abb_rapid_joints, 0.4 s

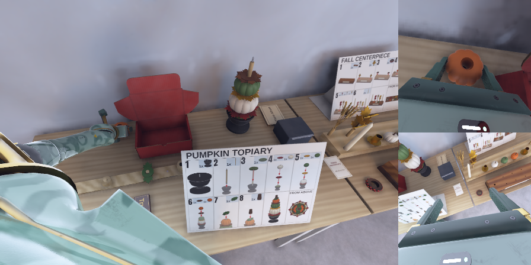R joints 89 61 -76 84 -104 72 -34, 598 -346 1209, 53 36 -76, 57 -82 0, 110. L joints 0 52 -19 60 11 -23 -102, 387 667 807, 57 46 -68, 63 -78 0, 76. Torso joints 444. Base. Head 33 50. Camera 99 42 1477, 54 35 -77, 54 -84 0
T_ROB_R: MoveAbsJ [89.0,61.4,-76.2,84.0,-103.9,71.5,-33.8], vmax, fine, tool0;
T_ROB_R: g_MoveTo 109.9;
T_ROB_L: MoveAbsJ [0.1,52.4,-19.1,59.8,10.6,-22.7,-101.5], vmax, fine, tool0;
T_ROB_L: g_MoveTo 76.3;
Set_torso [443.9];
Set_base [0.0,0.0,0.0];
Set_head [33.0,49.9];

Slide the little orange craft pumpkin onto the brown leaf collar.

T_ROB_R: MoveAbsJ [89.0,61.4,-76.2,84.1,-103.9,71.5,-33.8], vmax, fine, tool0;
T_ROB_R: g_MoveTo 109.6;
T_ROB_L: MoveAbsJ [-2.5,53.7,-17.7,63.4,11.2,-24.7,-100.0], vmax, fine, tool0;
T_ROB_L: g_MoveTo 63.4;
